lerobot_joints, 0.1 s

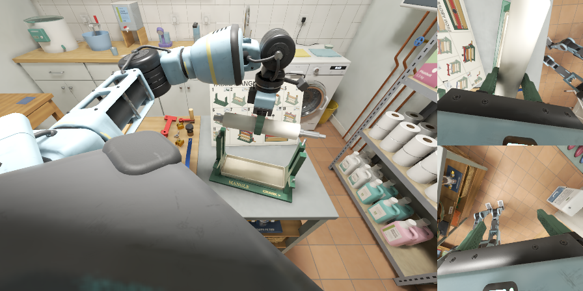R joints 14 116 21 131 121 -85 46, 308 -345 328, -1 0 -100, 0 -100 0, 110. L joints 109 46 -80 98 -86 101 -9, 495 245 258, -1 -1 -100, -88 -47 1, 48. Torso joints 474. Base. Head 45 46. Camera 126 56 575, 50 49 -72, 70 -71 0
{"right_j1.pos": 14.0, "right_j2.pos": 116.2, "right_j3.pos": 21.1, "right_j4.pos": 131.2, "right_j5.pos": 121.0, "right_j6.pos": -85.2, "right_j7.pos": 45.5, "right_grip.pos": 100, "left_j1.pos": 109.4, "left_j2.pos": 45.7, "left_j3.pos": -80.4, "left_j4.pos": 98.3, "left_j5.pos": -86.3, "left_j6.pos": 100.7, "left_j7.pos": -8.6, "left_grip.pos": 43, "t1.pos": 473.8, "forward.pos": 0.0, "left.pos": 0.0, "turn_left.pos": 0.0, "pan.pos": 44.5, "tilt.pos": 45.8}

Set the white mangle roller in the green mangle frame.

{"right_j1.pos": 14.3, "right_j2.pos": 116.0, "right_j3.pos": 21.1, "right_j4.pos": 131.4, "right_j5.pos": 121.1, "right_j6.pos": -85.3, "right_j7.pos": 45.6, "right_grip.pos": 100, "left_j1.pos": 107.5, "left_j2.pos": 43.9, "left_j3.pos": -81.4, "left_j4.pos": 97.4, "left_j5.pos": -88.3, "left_j6.pos": 98.6, "left_j7.pos": -8.8, "left_grip.pos": 34, "t1.pos": 473.6, "forward.pos": 0.0, "left.pos": 0.1, "turn_left.pos": 0.0, "pan.pos": 44.4, "tilt.pos": 45.8}
